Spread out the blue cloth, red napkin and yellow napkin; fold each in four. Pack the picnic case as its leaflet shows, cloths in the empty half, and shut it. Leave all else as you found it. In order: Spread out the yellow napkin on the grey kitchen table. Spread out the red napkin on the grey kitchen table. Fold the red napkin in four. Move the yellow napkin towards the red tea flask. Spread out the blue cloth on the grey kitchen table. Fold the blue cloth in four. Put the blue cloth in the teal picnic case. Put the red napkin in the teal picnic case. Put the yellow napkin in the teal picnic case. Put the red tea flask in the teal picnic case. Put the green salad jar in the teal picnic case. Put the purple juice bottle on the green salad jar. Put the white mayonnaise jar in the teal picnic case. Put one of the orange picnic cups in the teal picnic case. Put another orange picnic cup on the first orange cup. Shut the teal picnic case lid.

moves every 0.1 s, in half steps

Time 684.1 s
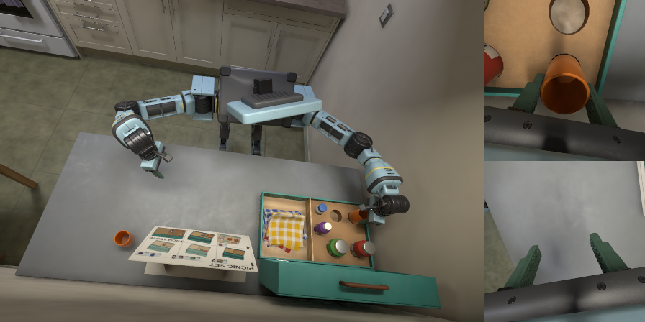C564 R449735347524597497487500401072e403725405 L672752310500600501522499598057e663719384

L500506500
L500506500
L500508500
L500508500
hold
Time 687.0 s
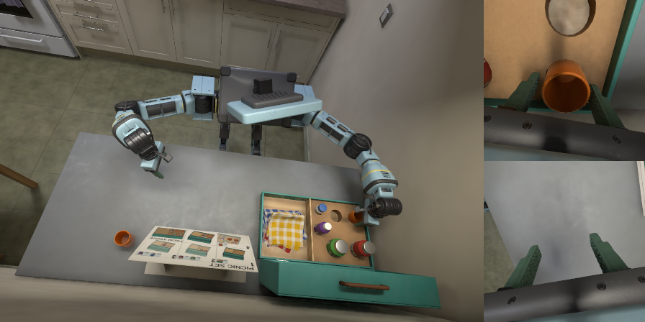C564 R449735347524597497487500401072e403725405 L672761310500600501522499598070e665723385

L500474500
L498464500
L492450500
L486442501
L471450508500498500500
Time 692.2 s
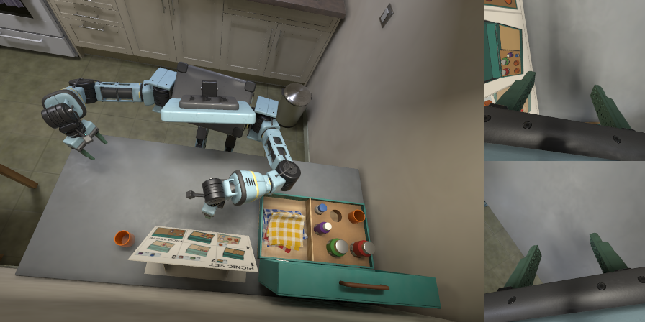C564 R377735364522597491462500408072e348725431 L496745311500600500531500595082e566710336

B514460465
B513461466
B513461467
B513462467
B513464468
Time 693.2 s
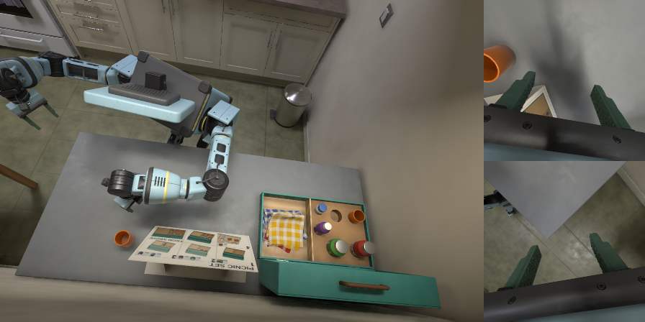C564 R319735393520597486442500419072e307725465 L424745314500600500552500585082e498710322

B508479482
B507482484
B505485487
B504489490
B503493494
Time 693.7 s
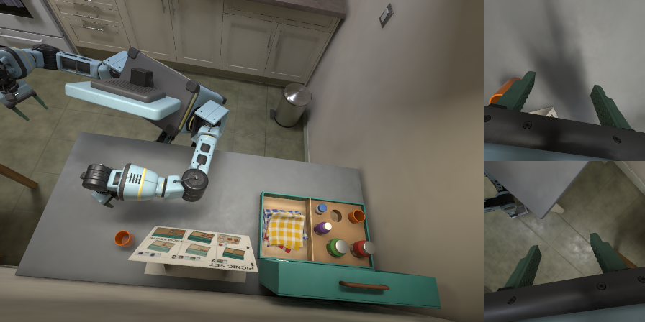C564 R307735402519597485437500422072e298725475 L406745318500600500557500582082e481710322

B501496497
hold
hold
hold
hold
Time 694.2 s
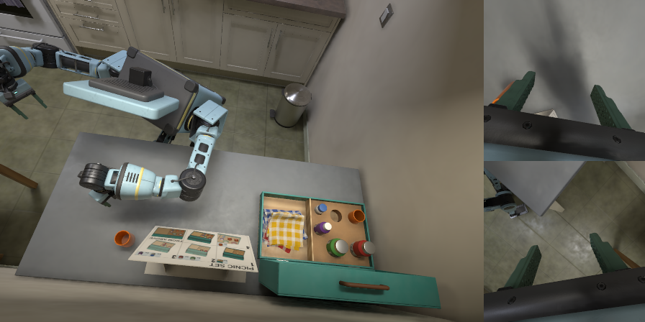C564 R306735403519597485437500422072e297725476 L405745318500600500557500582082e479710322

hold
L500500498
L504500491
L508502478
L513504463
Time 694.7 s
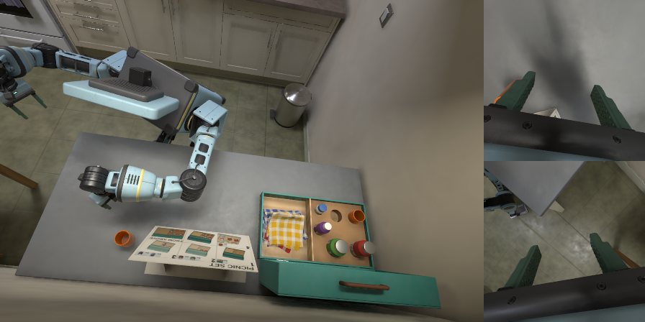C564 R306735403519597485437500422072e297725476 L406745315500600500557500582082e480711321

L515504450
L517504442500498500500
L519504439
L519504441
L519504441
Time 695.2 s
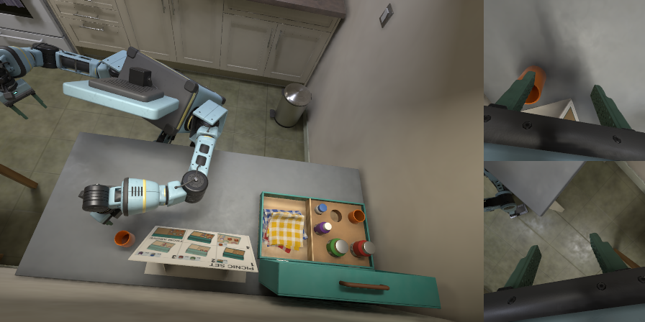C564 R306735403519597485437500422072e297725476 L411746299500600501557500582082e481713321

L519504441
L519504441498498500500
L519504441
L518504444
L514504457
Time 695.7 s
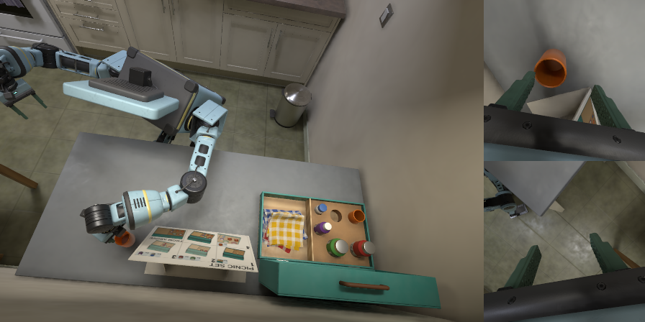C564 R306735403519597485437500422072e297725476 L416747284500600500556500583082e480714321

L509502472
L504500487
hold
hold
L495508497
L493518493
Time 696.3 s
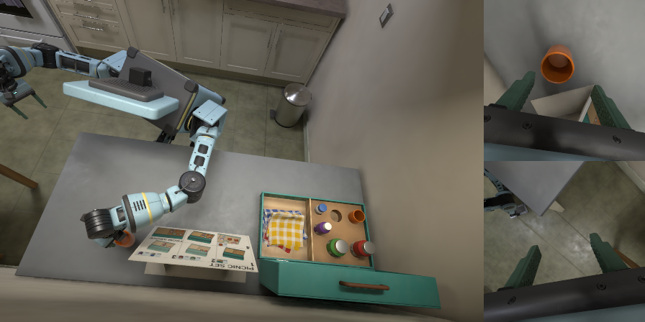C564 R306735403519597485437500422072e297725476 L416747281500600500556500583082e479714321

L490530490
L490534488500500500497
L490538492500500500497
L493542497
L498542498
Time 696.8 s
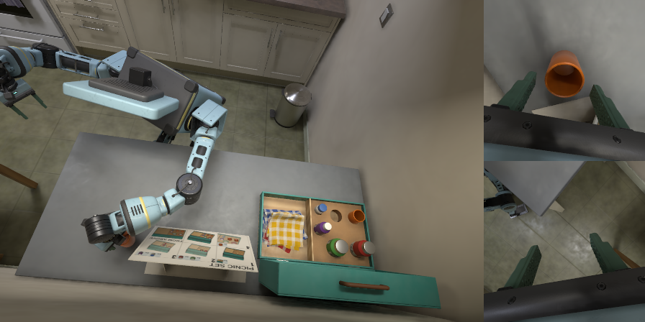C564 R306735403519597485437500422072e297725476 L414757279500600500556500583079e477719320

L500540500
L500534500
L500526500500500500497
L502514500
hold
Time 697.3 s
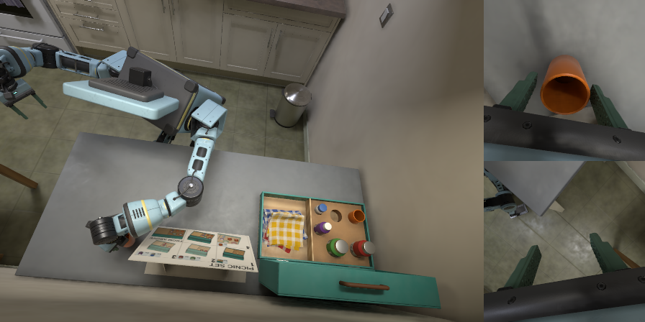C564 R306735403519597485437500422072e297725476 L414765279500600500556500583076e478723319

hold
hold
L498500500500500500497
hold
L500500500500500500497
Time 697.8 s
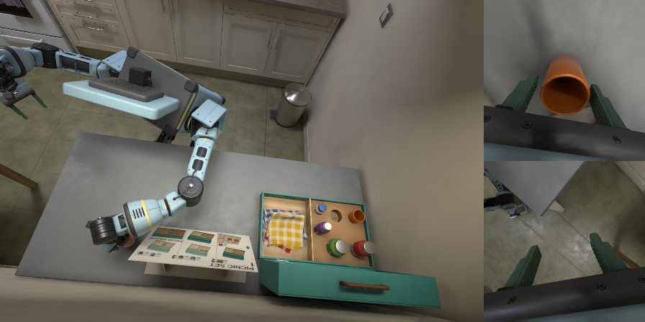C564 R306735403519597485437500422072e297725476 L413765279500600500556500583070e478722319

hold
L500500500500500500497
hold
L500500500500500500497
hold
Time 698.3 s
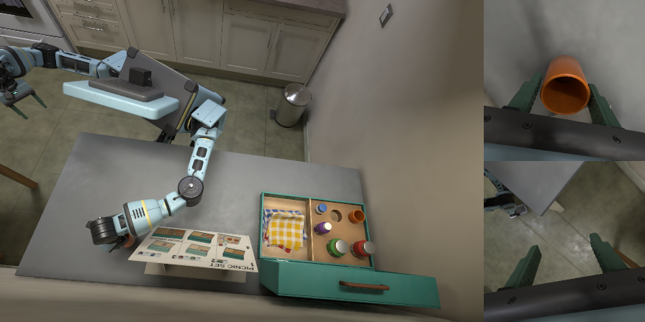C564 R306735403519597485437500422072e297725476 L414765279500600500556500583064e478723319

L500500500500500500497
hold
L500500500500500500497
hold
L500500500500500500497
hold
L500500500500500500497
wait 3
L500492502
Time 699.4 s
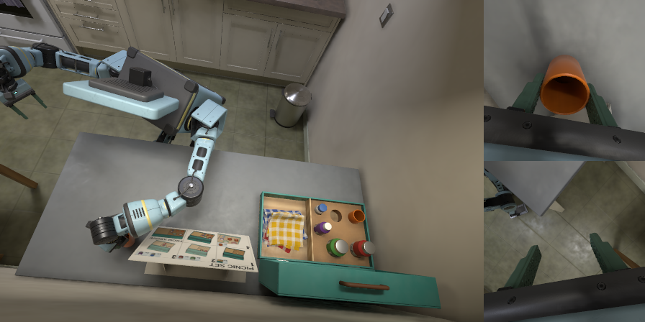C564 R306735403519597485437500422072e297725476 L414765279500600500556500583058e478723319

L501480504
L502464510
L506454519
L508448529e517468503
L511448537
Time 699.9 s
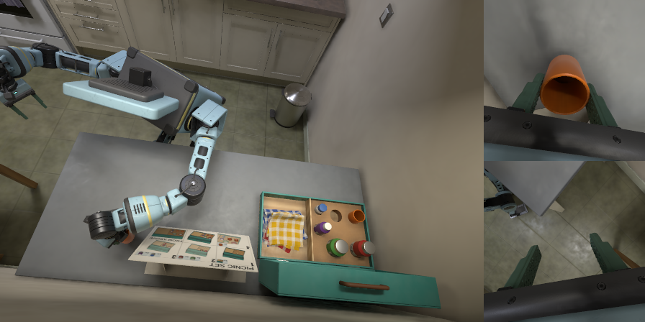C564 R306735403519597485437500422072e297725476 L415755283500600500556500583058e481718320

L514452544
L520458549
L527466548
L537472544
L548480540502502500500
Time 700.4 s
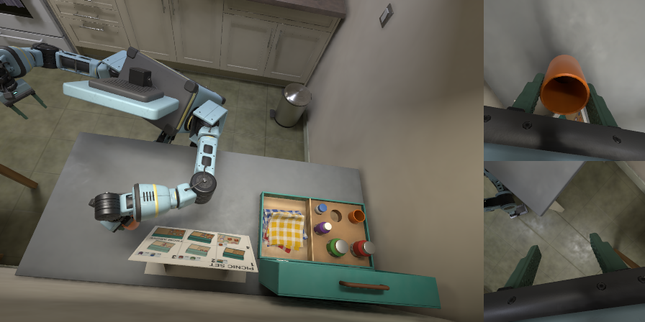C564 R306735403519597485437500422072e297725476 L421745295500600499556501583058e491713320

L558488536
L561492533502502500500
L563492533500504500500
L563494533
L563494531502502500500
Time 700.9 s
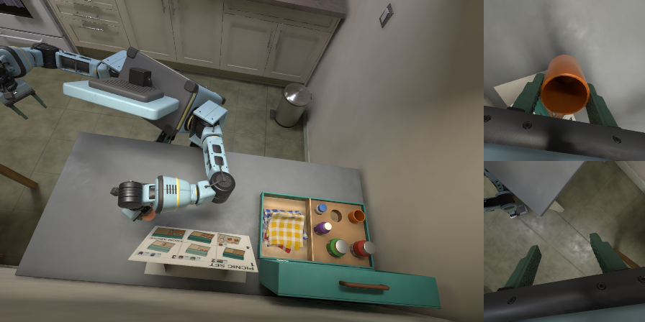C564 R306735403519597485437500422072e297725476 L438743304500600499558501581058e508714322

L559494530502502500500e554500516
L552494527
L536496520500502500500
L522496510
L511498504
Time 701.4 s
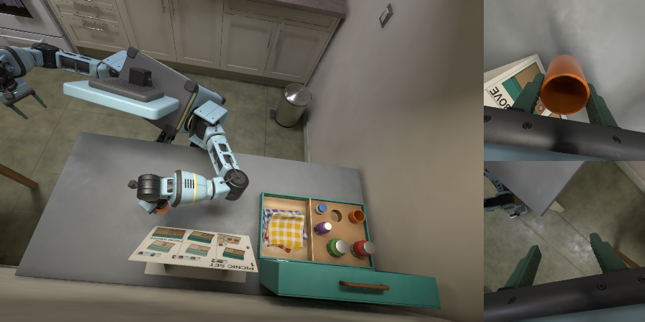C564 R306735403519597485437500422072e297725476 L449741310500600500559501580058e519715326

hold
hold
hold
B500501501
B499503503
B497507506
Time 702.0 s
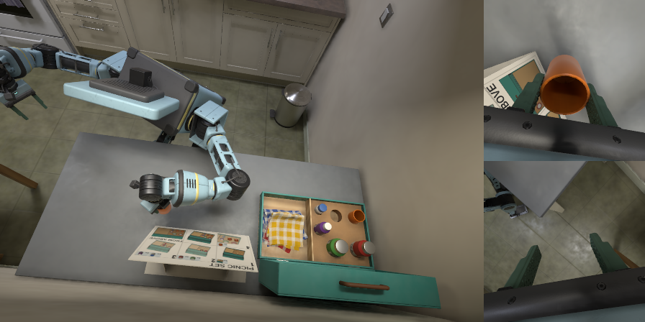C564 R306735402519597485437500422072e298725475 L451741310500600500559500581058e521715326

B495511510
B494515513
B493518516
B491521519
B490524522
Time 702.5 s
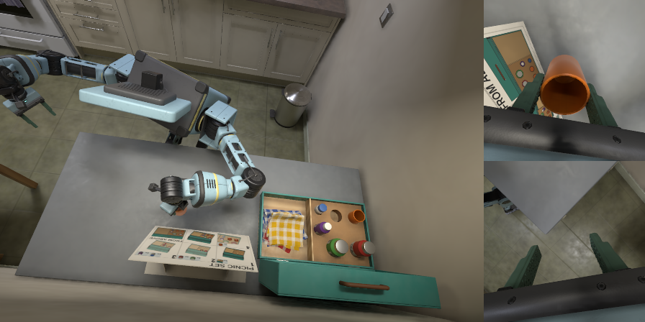C564 R320735393520597486442500419072e306725466 L469741309500600500554500584058e536715329

B489527524
B488530527
B487532529
B486534531
B485536532
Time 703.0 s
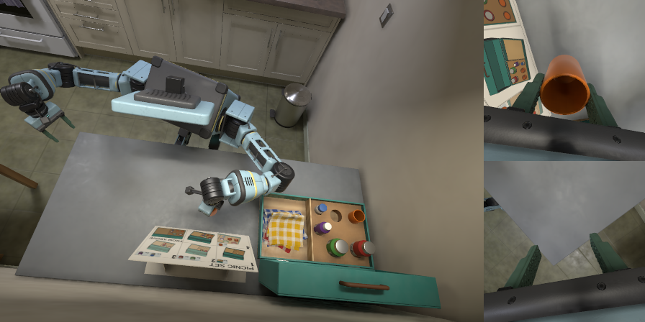C564 R345735378521597488451500413072e323725450 L503741311500600500545500589058e566715337

B484537533
B484538534
B483538535
B483538536
B484538535
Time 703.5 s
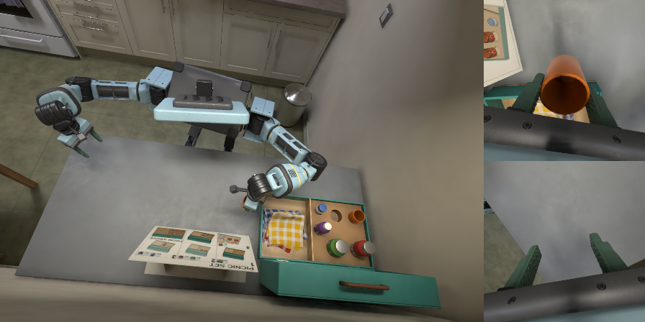C564 R378735364522597491463500407072e346725432 L543741317500600500533500594058e602715351

B484538535
B484538534
B484537533
B485535532
B486533530
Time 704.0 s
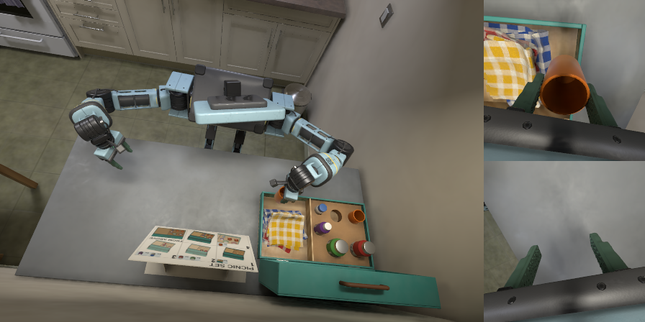C564 R411735354523597494475500403072e371725417 L581741328500600500521500598058e635715370

B488531528
B489528526
B489526524
L498500500 B490523521
B492520518
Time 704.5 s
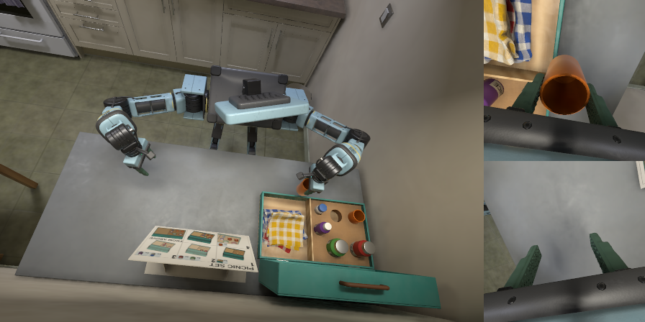C564 R436735349524597496483500401072e391725409 L607741339500600500512500599058e658715386

B493516515
B495513511
B496510508
B498506505
hold
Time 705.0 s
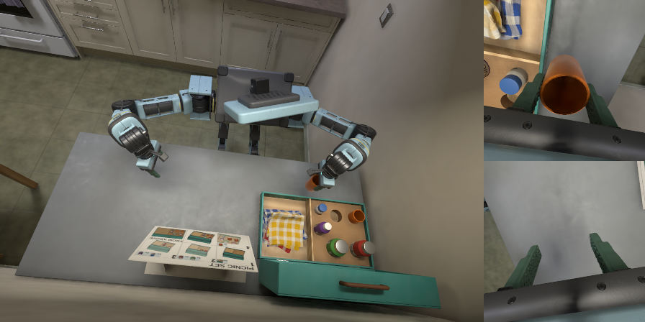C564 R445735348524597497487500401072e400725406 L617741344500600500509500600058e668715394

hold
hold
hold
hold
hold
hold
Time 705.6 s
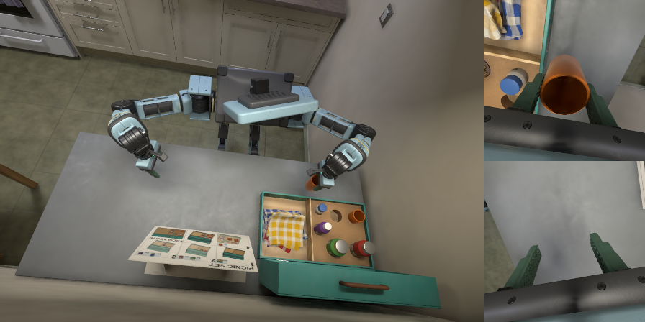C564 R444735348524597497487500401072e400725406 L616741344500600500509500600058e668715393

L506500499
L516500497
L531500492
L543500490
L553500488500502500500
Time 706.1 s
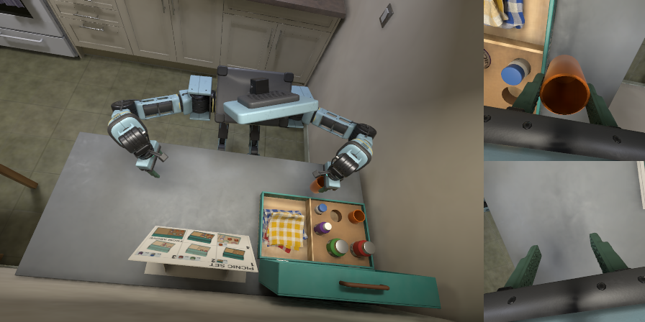C564 R445735348524597497487500401072e400725406 L623741342500600500509500600058e669717395

L556500485
L558500483
L555500481
L554502475
L551502470
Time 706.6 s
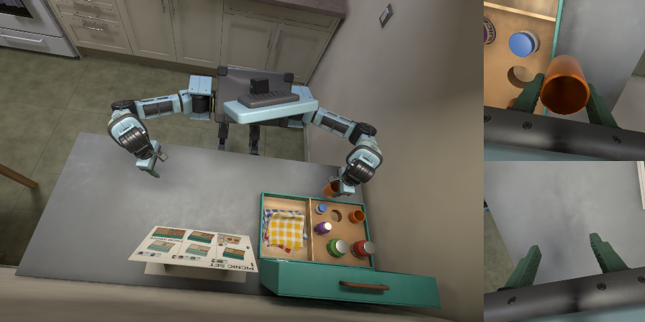C564 R445735348524597497487500401072e400725406 L638742336500600500510500600058e672719398

L548502464
L544504461e492492491
L537506458
L530506454
L519510448
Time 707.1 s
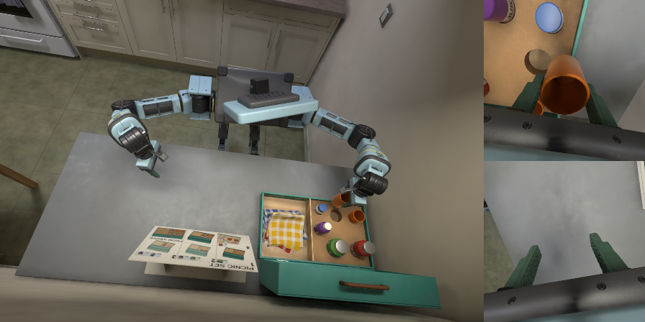C564 R445735348524597497487500401072e400725406 L648743325499600500510500600058e669718394

L510512445
L504510446
L503508453
L503508465500500498500
L502506479
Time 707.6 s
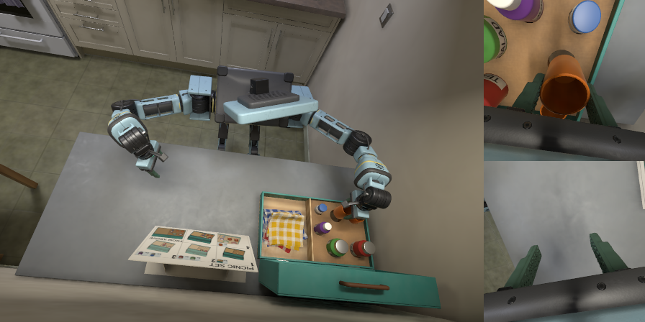C564 R445735348524597497487500401072e400725405 L649746313500600500510500600058e661717385

L500502490
hold
hold
hold
L500504500
L500508500
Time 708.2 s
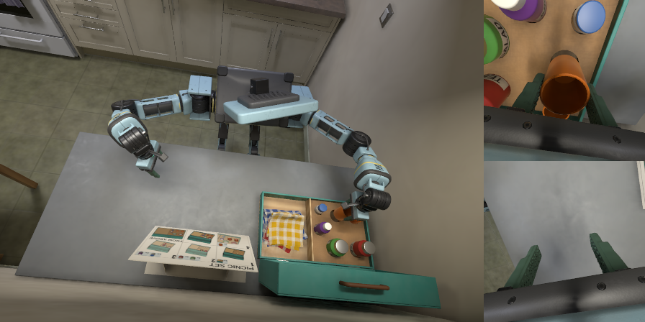C564 R445735348524597497487500401072e400725406 L649746312500600500510500600058e660717384

L500512500
L500514500
L498516500
L498518500
L500516500
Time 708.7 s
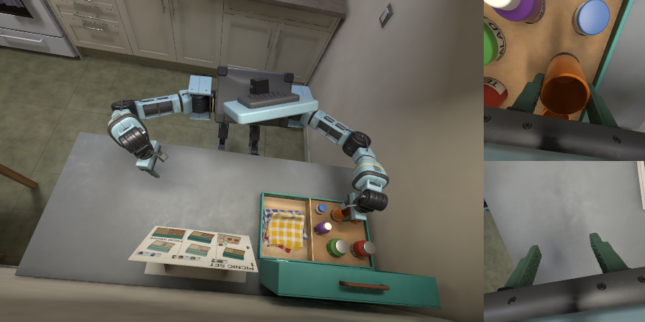C564 R445735348524597497487500401072e400725406 L649750312500600500510500600058e661719385

L500510500
L500504500
hold
hold
L500504502
L500506502
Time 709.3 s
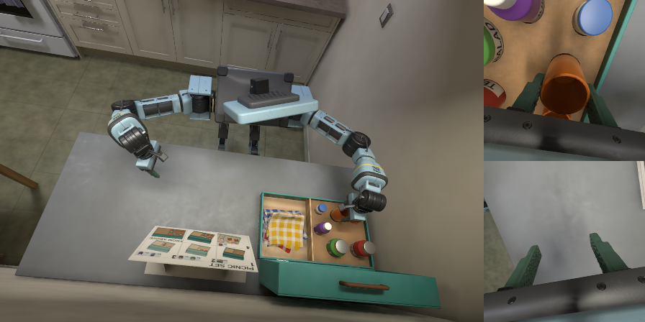C564 R445735348524597497487500401072e400725406 L649752312500600500510500600058e662720385

L502506500
L500506500
L500508500
L500508500
L500506500
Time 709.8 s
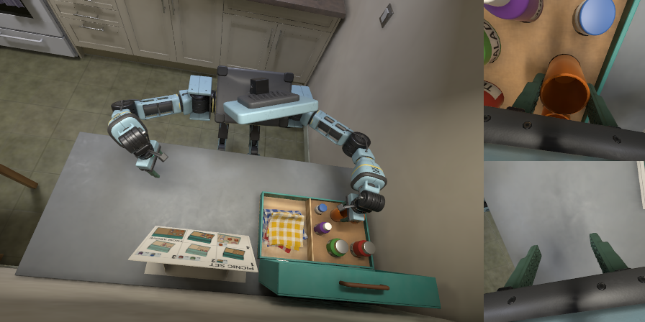C564 R445735348524597497487500401072e400725406 L649754312500600500510500600058e662721385

L500506500
hold
hold
hold
L498504500
